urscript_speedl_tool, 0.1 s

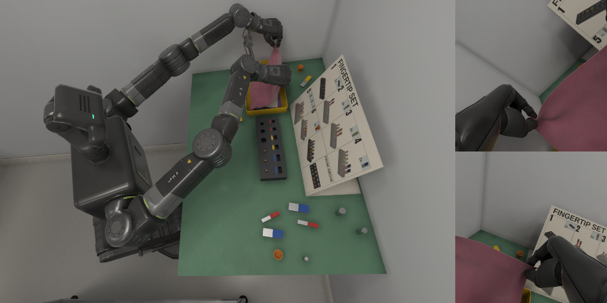R 124 688 647, 25 92 31, 97 -24 -6, 0, tips 14 40 125, 20 52 126, 6 45 63, -10 43 56, -22 41 51. L 118 686 857, 25 96 16, -97 25 2, 0, tips 12 -38 125, 17 -52 126, 6 -45 63, -10 -43 56, -22 -42 51. Base. Camera 846, -13 89 45, 99 14 0

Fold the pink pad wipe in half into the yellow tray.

speedl(in_tool([-0.009, -0.012, 0.021, 0.04, -0.03, 0.03]), a=5) # right
rq_move(255) # right
set_thumb([0.000, 0.000, 0.000]) # right
set_index([0.000, 0.000, 0.000]) # right
set_middle([0.000, 0.000, 0.000]) # right
set_ring([0.000, 0.000, 0.000]) # right
set_little([0.000, 0.000, 0.000]) # right
speedl(in_tool([0.006, 0.009, 0.023, -0.06, 0.03, 0.01]), a=5) # left
rq_move(254) # left
set_thumb([0.000, 0.000, 0.000]) # left
set_index([0.000, 0.000, 0.000]) # left
set_middle([0.000, 0.000, 0.000]) # left
set_ring([0.000, 0.000, 0.000]) # left
set_little([0.000, 0.000, 0.000]) # left
set_base([0.000, 0.000, 0.00])
